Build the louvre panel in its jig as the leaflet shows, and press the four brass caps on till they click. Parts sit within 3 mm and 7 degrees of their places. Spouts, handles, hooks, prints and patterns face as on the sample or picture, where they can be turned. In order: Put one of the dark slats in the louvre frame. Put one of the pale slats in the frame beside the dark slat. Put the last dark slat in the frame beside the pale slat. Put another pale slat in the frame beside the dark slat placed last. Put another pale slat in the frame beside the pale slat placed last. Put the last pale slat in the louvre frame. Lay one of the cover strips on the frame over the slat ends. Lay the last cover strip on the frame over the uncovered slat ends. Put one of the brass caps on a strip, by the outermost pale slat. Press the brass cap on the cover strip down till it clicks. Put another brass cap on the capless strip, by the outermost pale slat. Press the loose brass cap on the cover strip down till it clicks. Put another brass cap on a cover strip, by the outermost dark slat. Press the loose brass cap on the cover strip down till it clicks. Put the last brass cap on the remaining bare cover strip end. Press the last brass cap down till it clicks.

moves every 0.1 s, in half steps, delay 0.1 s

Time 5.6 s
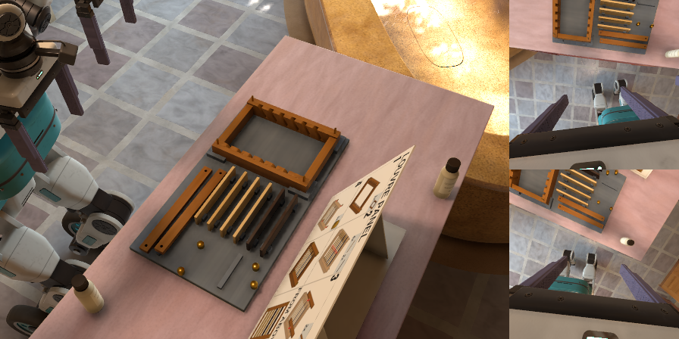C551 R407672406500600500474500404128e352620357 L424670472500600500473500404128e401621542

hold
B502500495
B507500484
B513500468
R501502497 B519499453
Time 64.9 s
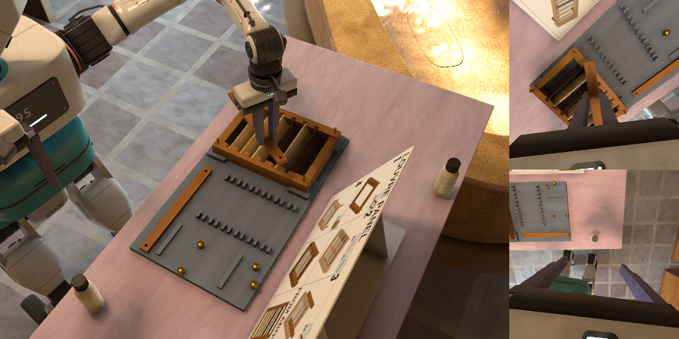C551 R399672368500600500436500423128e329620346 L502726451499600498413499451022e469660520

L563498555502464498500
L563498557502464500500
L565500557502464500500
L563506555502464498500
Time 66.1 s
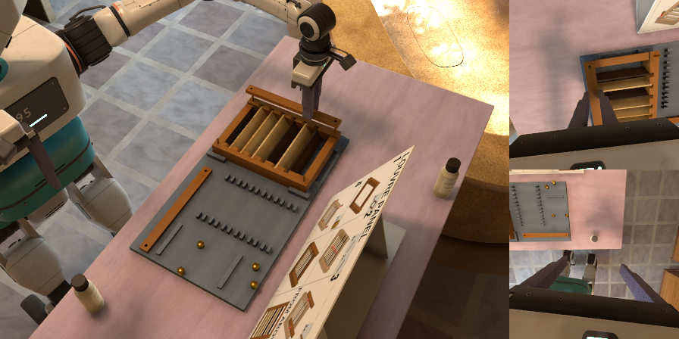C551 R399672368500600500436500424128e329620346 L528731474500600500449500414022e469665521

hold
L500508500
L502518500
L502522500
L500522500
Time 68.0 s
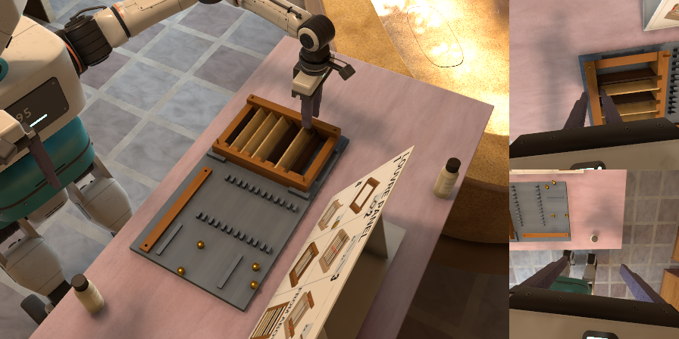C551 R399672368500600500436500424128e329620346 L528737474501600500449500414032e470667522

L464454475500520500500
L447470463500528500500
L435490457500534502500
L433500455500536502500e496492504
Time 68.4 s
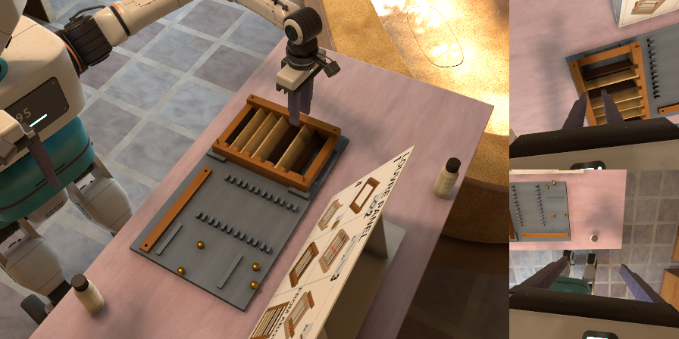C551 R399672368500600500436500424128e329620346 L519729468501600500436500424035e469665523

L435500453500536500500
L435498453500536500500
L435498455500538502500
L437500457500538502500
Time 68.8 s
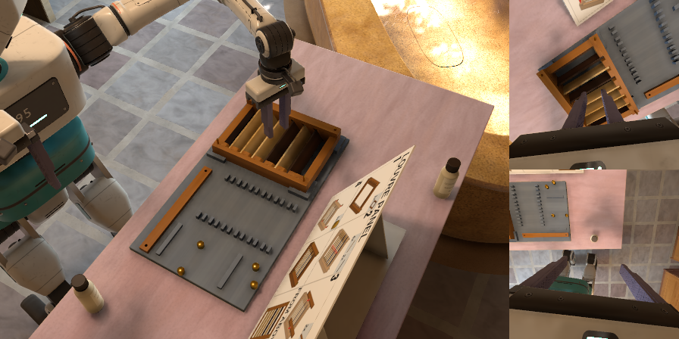C551 R399672368500600500436500424128e329620346 L505729458501600500417501444035e468664524

L437500457500536502500
L439500457500536502500
L439500457500536502500e506484480
L437500455498538500500e506482476
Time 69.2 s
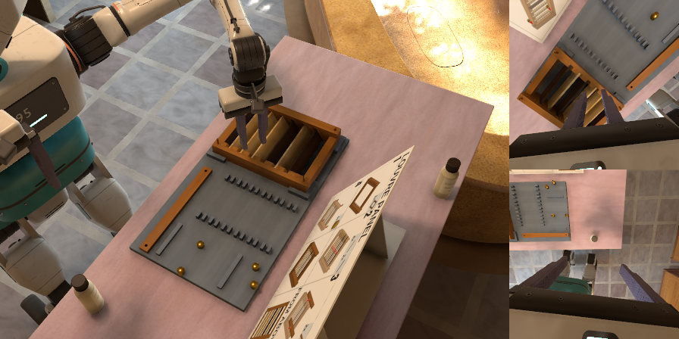C551 R399672368500600500436500424128e329620346 L491729448500600500405500470035e469663521

L437498455498538500500e506482474
L439500457500536502500
L439500457500536502500
L437500455500536500500
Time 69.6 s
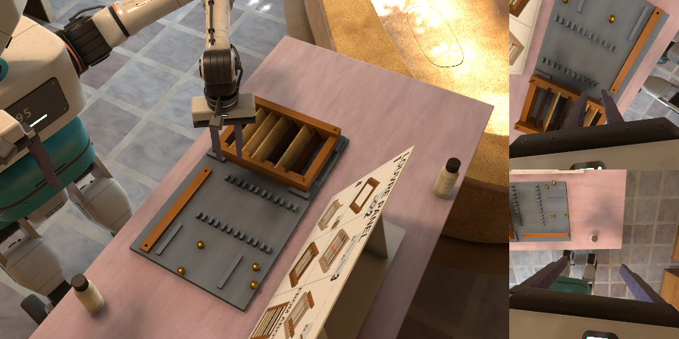C551 R399672368500600500436500424128e329620346 L477729439500600500400500498035e471659515

L435498455498536500500
L435500455498536502500
L435500455500538502500e505478446
L433500453500538500500e503474438
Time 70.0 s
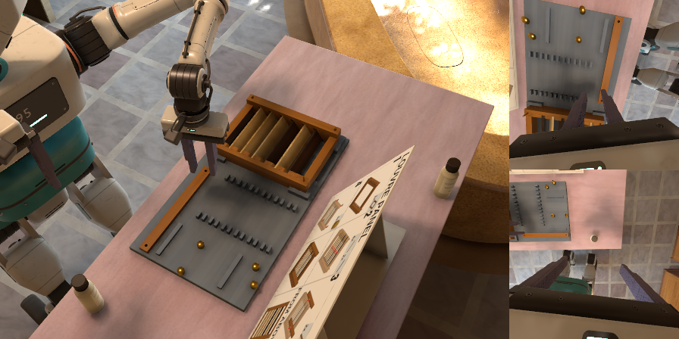C551 R399672368500600500436500424128e329620346 L463729429500600500403500526035e473656505

L433506453500536500500e503482436
L445530459498528502500e505498442
L459552471498520502500
L478552486500512500500
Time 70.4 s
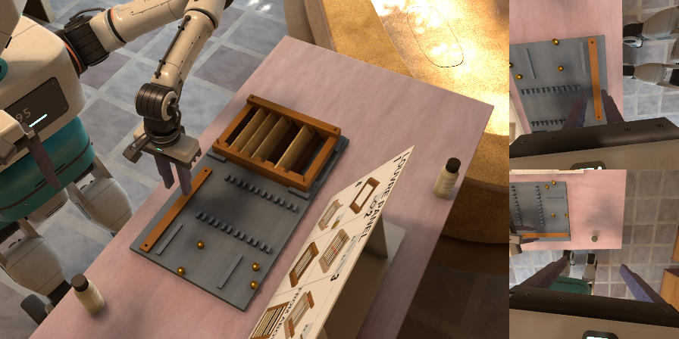C551 R399672368500600500436500424128e329620346 L450733419500600500412500548035e474652491

L494538496
L500518498
L500504500
hold
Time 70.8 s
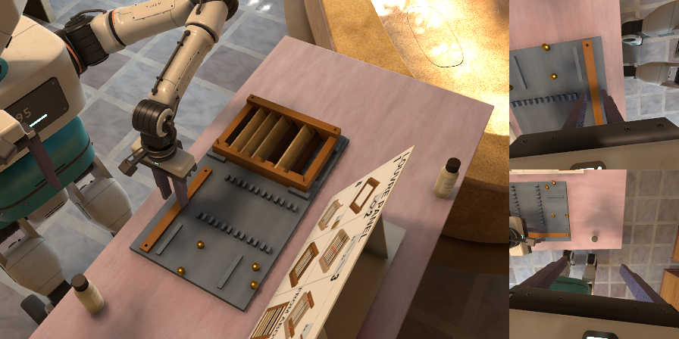C551 R399672368500600500436500424128e329620346 L448740418500600500414500551035e475655486

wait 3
L500508500
L500518500
L498528502
L498534502
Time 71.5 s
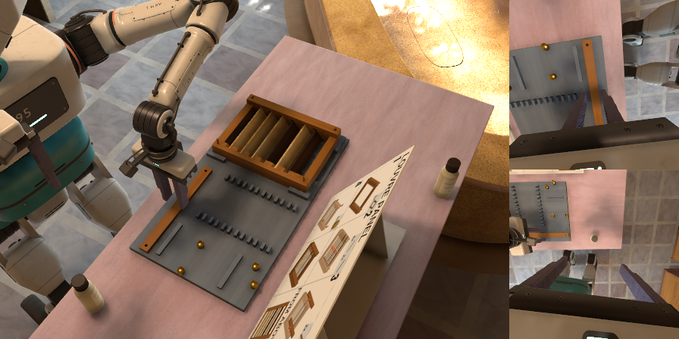C551 R399672368500600500436500424128e329620346 L448742418500600500414500551035e475656486

L500530500
L500522500
hold
hold
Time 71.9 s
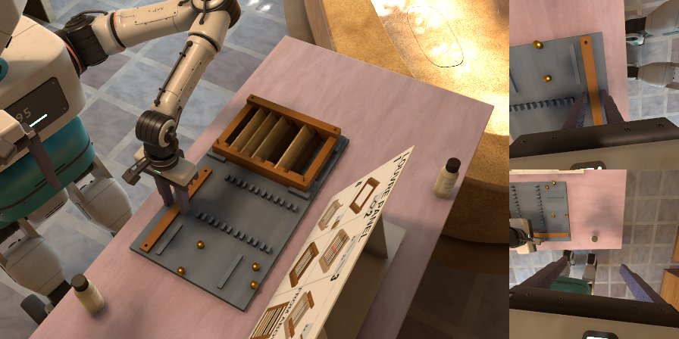C551 R399672368500600500436500424128e329620346 L448748418500600500414500551035e476659484

hold
L500500500500500500465
hold
hold
hold
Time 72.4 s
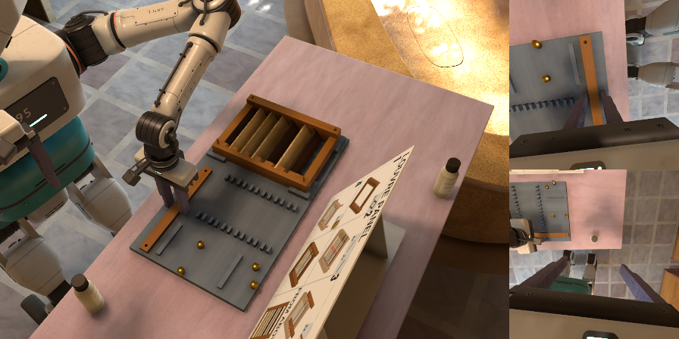C551 R399672368500600500436500424128e329620346 L447748418500600500414500551022e476659484

hold
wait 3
L500486500
L502470500
L504444502500498500500e492472516
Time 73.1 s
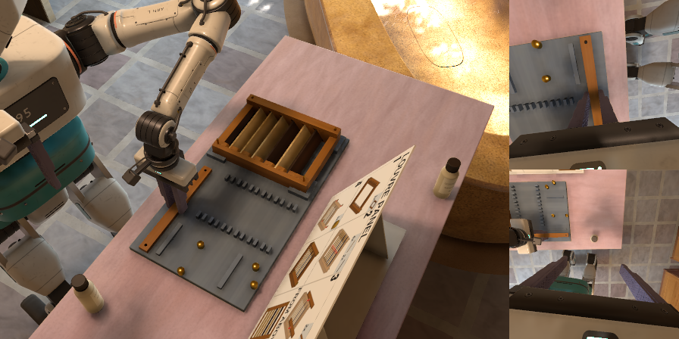C551 R399672368500600500436500424128e329620346 L448747418500600500414500551022e476659485

L508424504500494500500e488464524
L520426510500482500500e489472532
L532442519500470502500e491482538
L540464521500466502500
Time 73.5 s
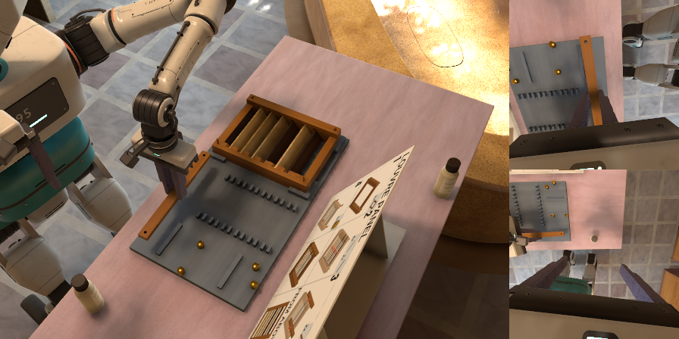C551 R399672368500600500436500424128e329620346 L450733420500600499411501546022e474653490

L542482523502464500500
L540492523502464500500
L538496521500464498500
L538498521500464498500
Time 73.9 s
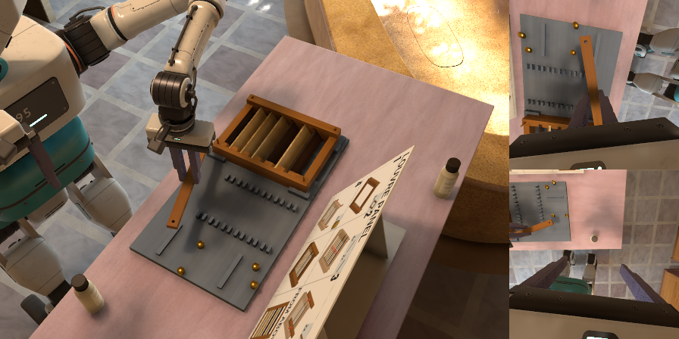C551 R399672368500600500436500424128e329620346 L458728424499600500402499520022e473652498

L538498521500464500500
L538498521500464500500
L540498521502462500500e496502520
L538498519502464500500e494496518
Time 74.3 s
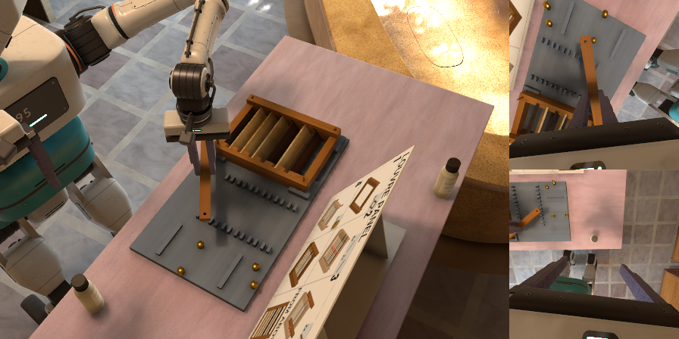C551 R399672368500600500436500424128e329620346 L467727429500600499400500492022e473654504

L538498519500464498500
L536498521500464498500
L538498521500464500500
L538498521500464500500
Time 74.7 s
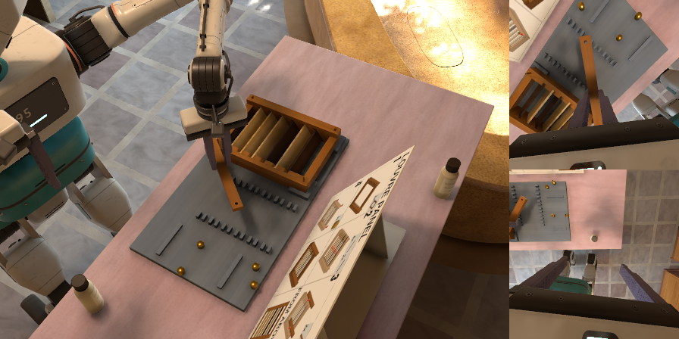C551 R399672368500600500436500424128e329620346 L475727433500600500406500465022e472655508

L538498521500464500500
L538496521500464500500
L538496521502464500500
L538498521502464500500
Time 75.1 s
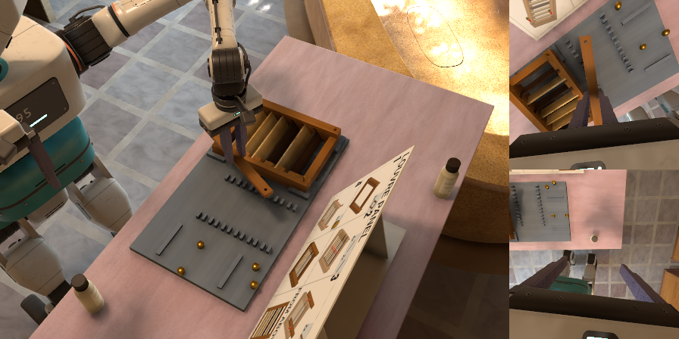C551 R399672368500600500436500424128e329620346 L483726438500600500420499440022e471657512

L540500521500464498500e496500510
L542506523500464498500e496500512
L538512521500466500500
L526520514500478500500
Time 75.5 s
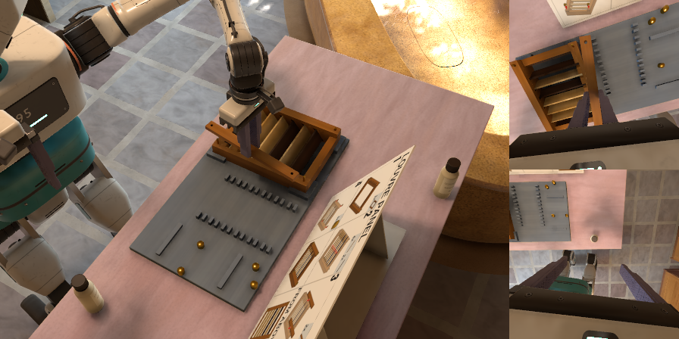C551 R399672368500600500436500424128e329620346 L492726443500600500439500421022e470657514

L512524508500490500500
L504516502
hold
hold
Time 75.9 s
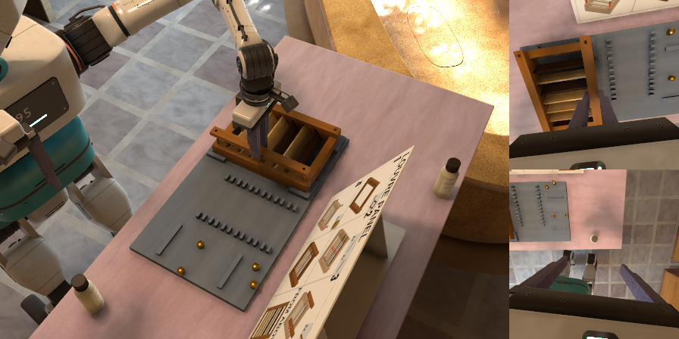C551 R399672368500600500436500424128e329620346 L496731445499600500448500414022e471659515

hold
L500506498500498500500
L500514498
L500518500
L500516500
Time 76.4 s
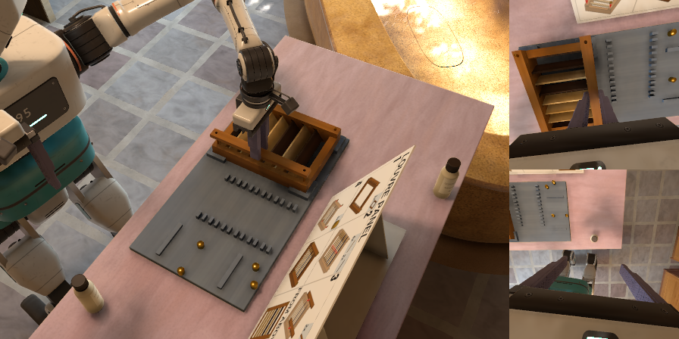C551 R399672368500600500436500424128e329620346 L496732444500600500449500414022e471660515

L500518500
L500522500
L500524500
L500520500
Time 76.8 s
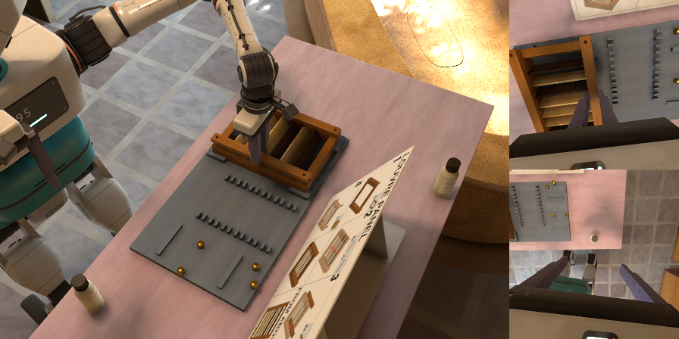C551 R399672368500600500436500424128e329620346 L496736444499600500449500414022e471661515

L500510500
hold
hold
L500502500500500500510
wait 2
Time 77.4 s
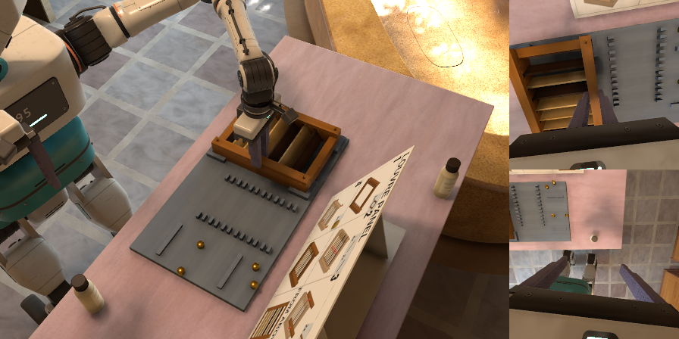C551 R399672368500600500436500424128e329620346 L496739444500600500449500414022e472662515

hold
hold
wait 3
L500486500
L496470496500500500497
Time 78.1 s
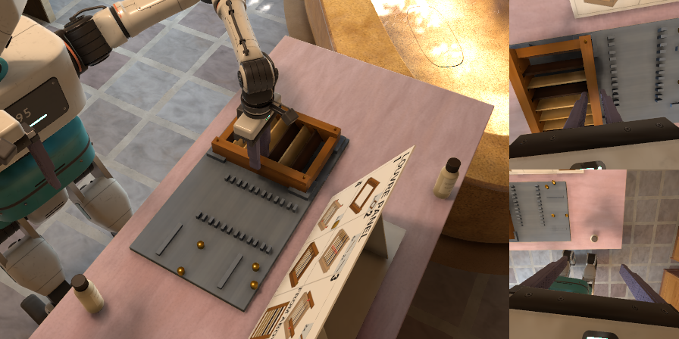C551 R399672368500600500436500424128e329620346 L496739444500600500449500414032e472662515

L484456478
L471454455500498500500
L457470431
L446490417500498500500
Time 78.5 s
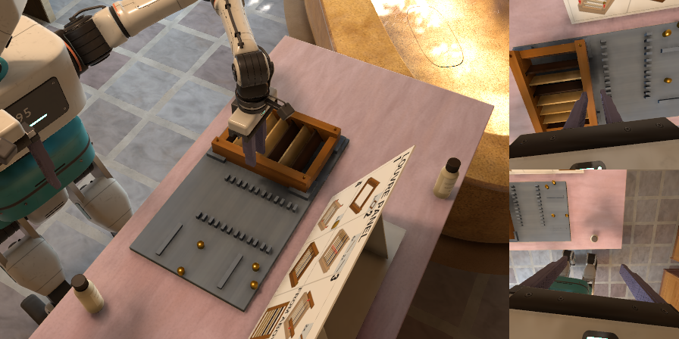C551 R399672368500600500436500424128e329620346 L493731439500600500450500414029e472659512

L440500409500496500500e510474418
L440500409e504472416
L442498409498496500500e500478414
L442500409e496484414
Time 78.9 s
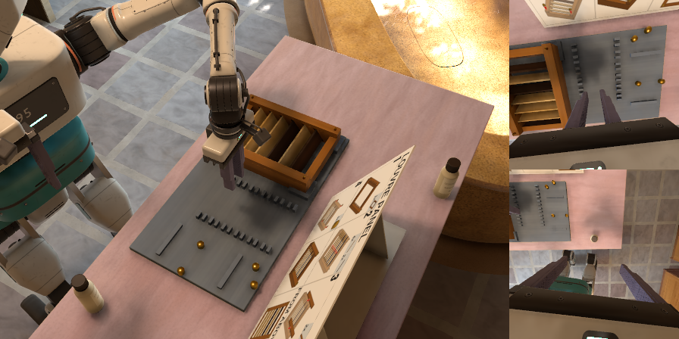C551 R399672368500600500436500424128e329620346 L480730420500600501451501413029e474653494

L442500409498496502500e492488410
L442504411e488492412
L451526427498498500500
L465548445
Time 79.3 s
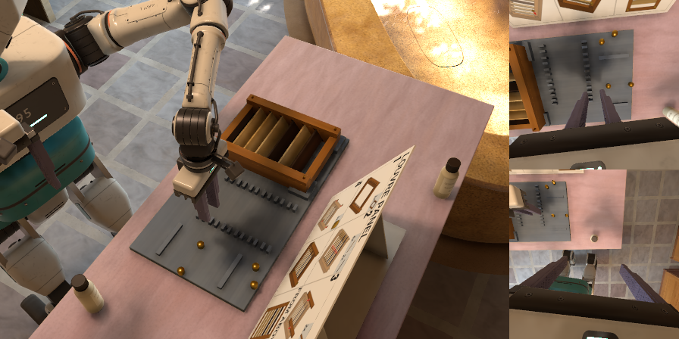C551 R399672368500600500436500424128e329620346 L467730401500600500454500411029e472650474

L483550472
L494536490
L500518500
hold
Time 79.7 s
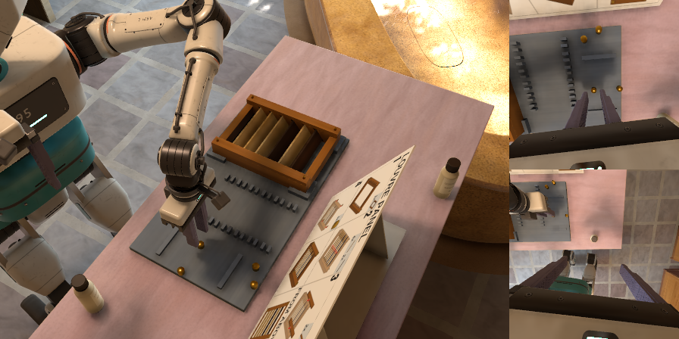C551 R399672368500600500436500424128e329620346 L462739393500600500454500411029e471654465

hold
L500500500
L500502500
L500508500
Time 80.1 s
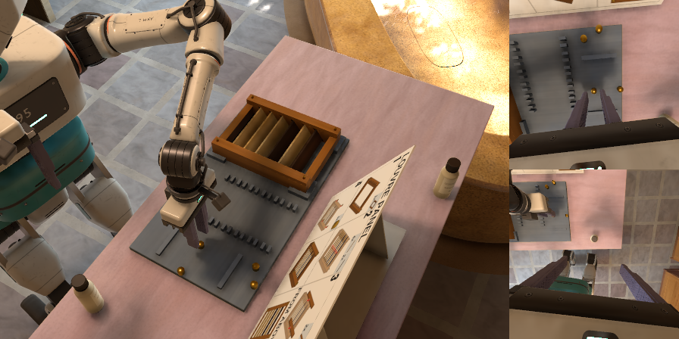C551 R399672368500600500436500424128e329620346 L462740393500600499454499411029e472654466

L500516500
L500528500
L500534500
L500530500
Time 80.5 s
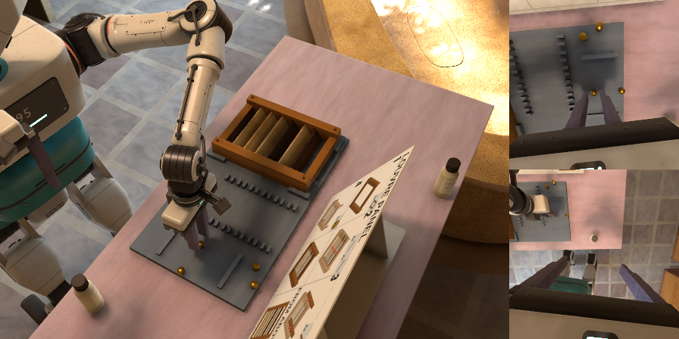C551 R399672368500600500436500424128e329620346 L462745393500600500454500411029e472656465

L498520500
L498512500e498498494
hold
hold
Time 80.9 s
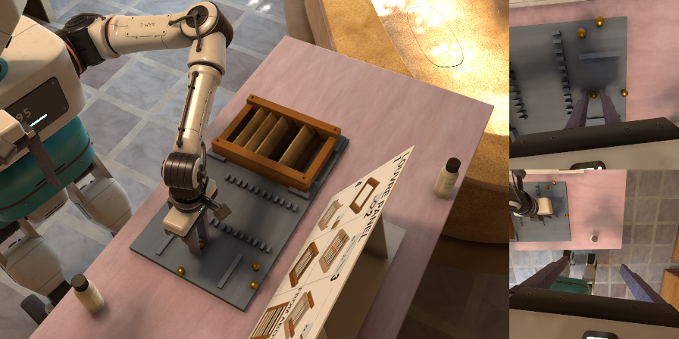C551 R399672368500600500436500423128e329620346 L462748393500600500454500411029e472658464

L502500500500498500471
hold
hold
hold
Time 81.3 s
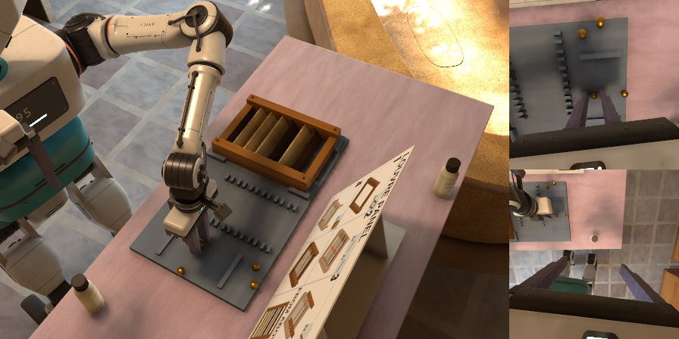C551 R399672368500600500436500424128e329620346 L462748393500600500455500411020e472657464

hold
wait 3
L500486500
L500468502
L500442506
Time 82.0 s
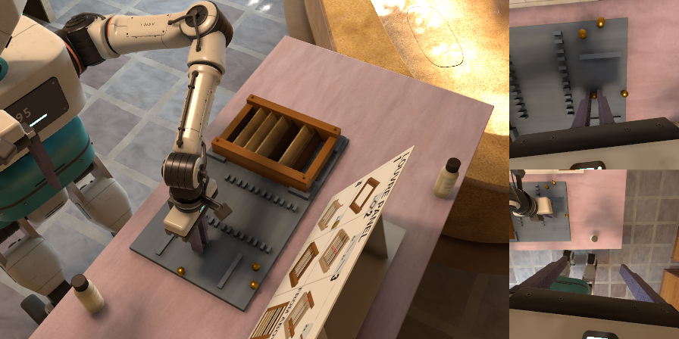C551 R399672368500600500436500424128e329620346 L462747393500600500455500411015e472657464

L502424514
L503422538
L507432566e501468572
L510456588e502478590
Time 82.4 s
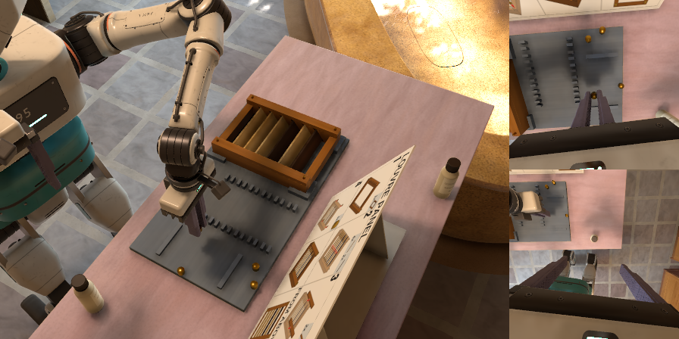C551 R399672368500600500436500424128e329620346 L463733397500600499455499411015e472651471

L514480600e504494598
L514492604e502508602
L514494606e496516604
L512496606e490522606
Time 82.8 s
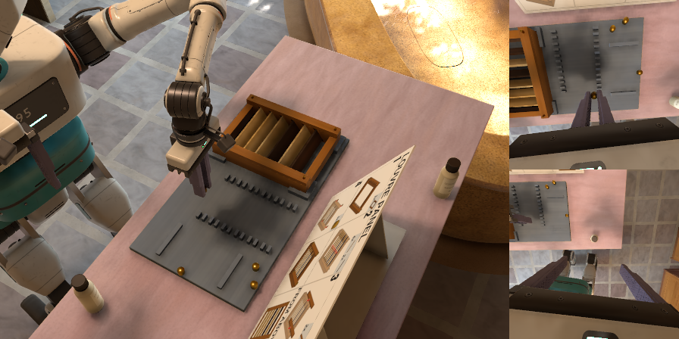C551 R399672368500600500436500424128e329620346 L465726418500600499455499411015e472649493

L512496606
L514496606
L514496606
L514502598
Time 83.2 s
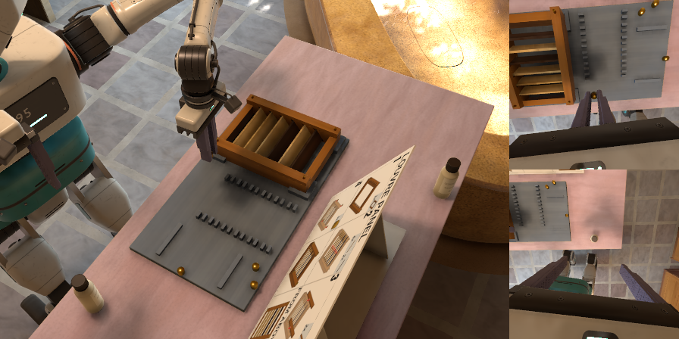C551 R399672368500600500436500424128e329620346 L468725441500600498455499411015e469656517

L510510586
L507520554
L504526524
L502518506
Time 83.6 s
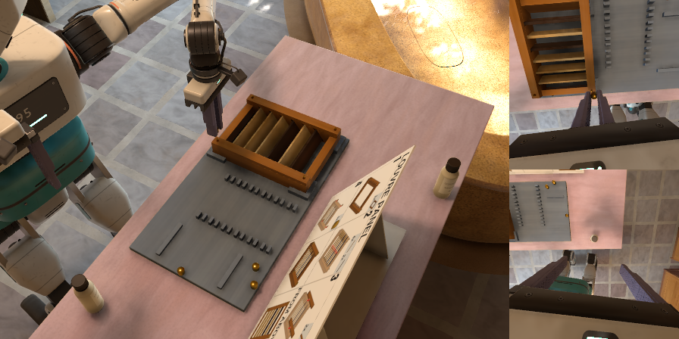C551 R399672368500600500436500424128e329620346 L470727458500600498455499411015e462668534

hold
hold
L500512500
L500524502
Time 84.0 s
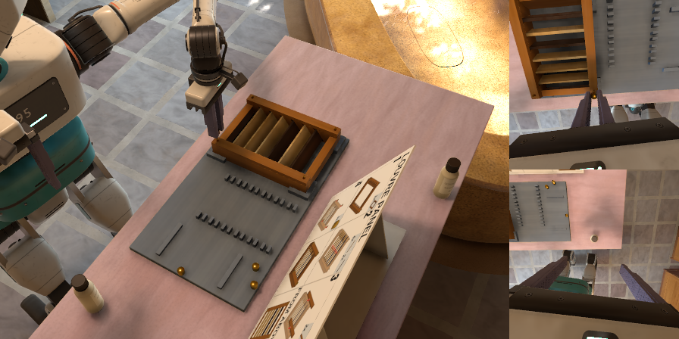C551 R399672368500600500436500424128e329620346 L470729459500600500455500411015e462669534

L500526502
L500522500
L498520500
L500516500
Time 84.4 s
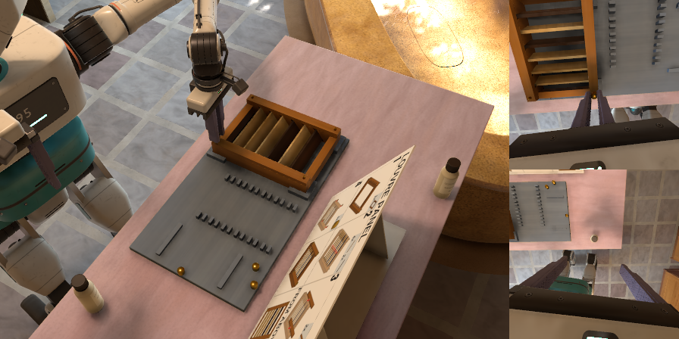C551 R399672368500600500436500424128e329620346 L470734459500600500455500411015e462671534

L500508500
L500502500
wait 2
L500502500500502500510
hold
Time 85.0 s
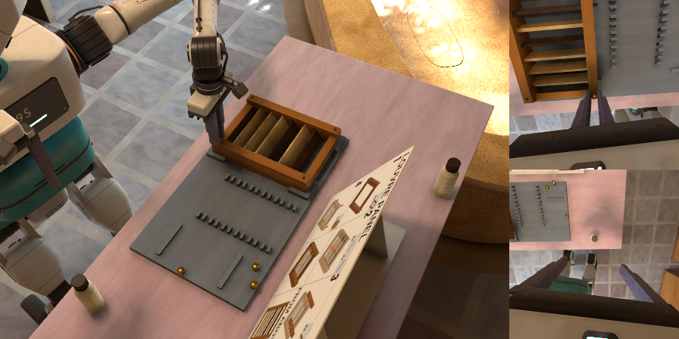C551 R399672368500600500436500424128e329620346 L470736459500600499455500411015e462671534

L500502500500500500500
hold
hold
hold
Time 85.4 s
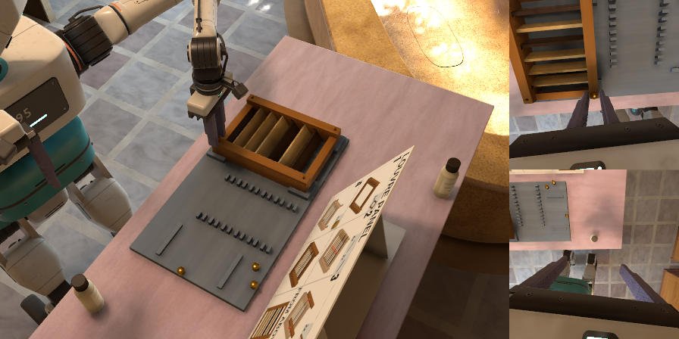C551 R399672368500600500436500424128e329620346 L470736459500600499454500411025e462671534

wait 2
L500492500
L500484500
L500480500
L500482500
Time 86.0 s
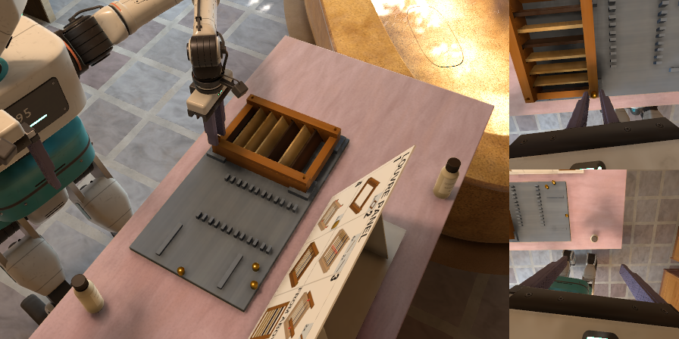C551 R399672368500600500436500424128e329620346 L470735460500600499455500411025e462671535

L500490500
hold
hold
L500500500502500500475
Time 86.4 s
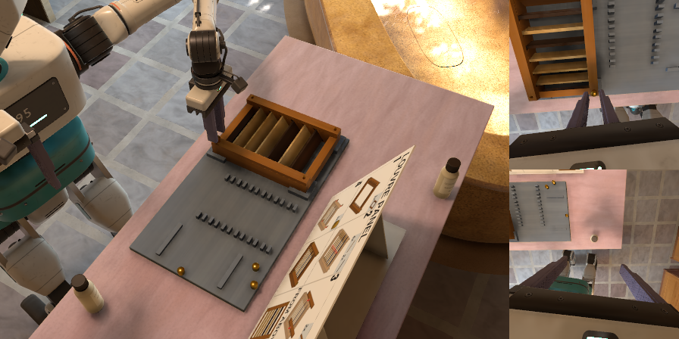C551 R399672368500600500436500424128e329620346 L470732460500600499455500411025e462670534

hold
hold
hold
hold
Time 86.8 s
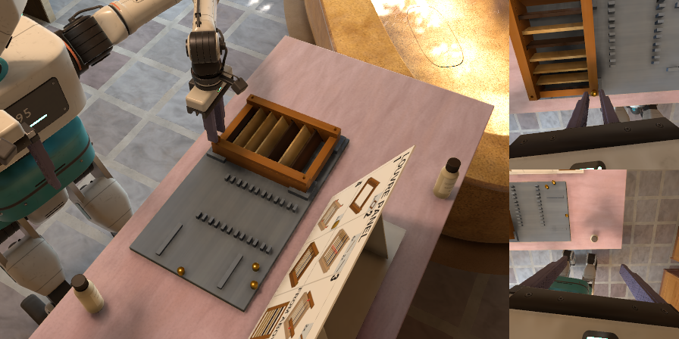C551 R399672368500600500436500424128e329620346 L470732460500600500455500411016e463670534

hold
L500504500
L500510500
L498510500
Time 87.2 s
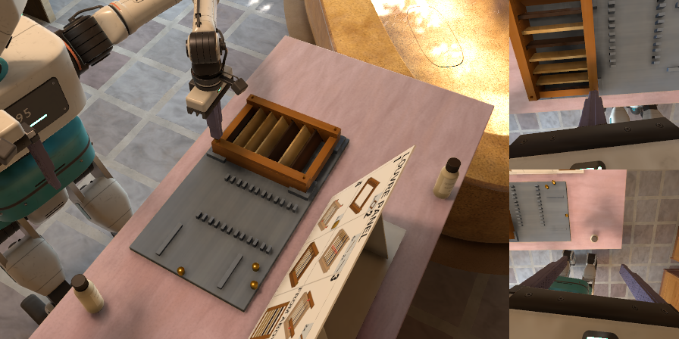C551 R399672368500600500436500424128e329620346 L470733460500600500455500411000e463670534

hold
hold
L500512500
L500520500
L500528500
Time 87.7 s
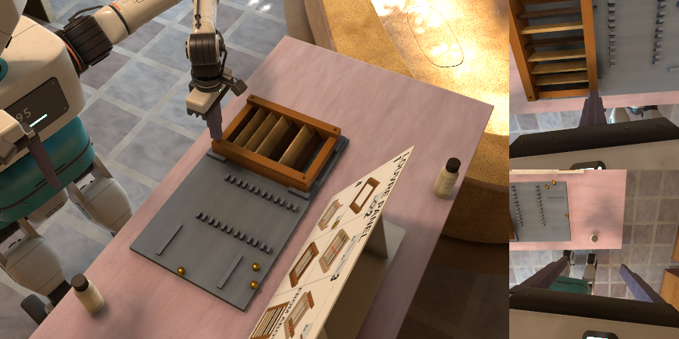C551 R399672368500600500436500424128e329620346 L470734459501600500455500411000e463670534

L500534500
L500536500
hold
hold
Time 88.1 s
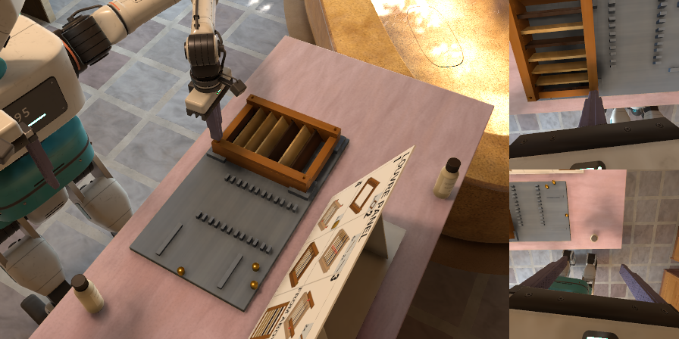C551 R399672368500600500436500424128e329620346 L470734460502600500455501411000e463670534

L500520500
L498504496500500504529
L494480480
L491458458498500500500e517456464
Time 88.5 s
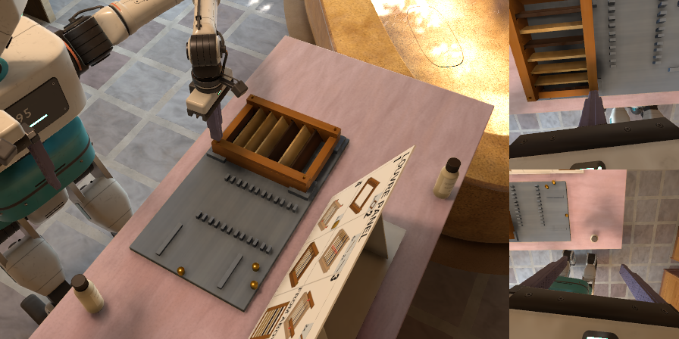C551 R399672368500600500436500424128e329620346 L470734459500600501455500411000e463670533

L485464428
L480488404498498500500
L478502394
L476502392498498500500e524450388
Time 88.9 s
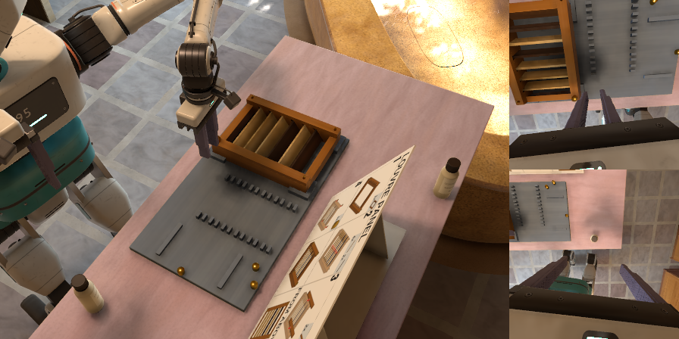C551 R399672368500600500436500424128e329620346 L466728442500600500455500411029e469659520

L476502392
L478502392498498500500
L478504392
L476502392498498500500
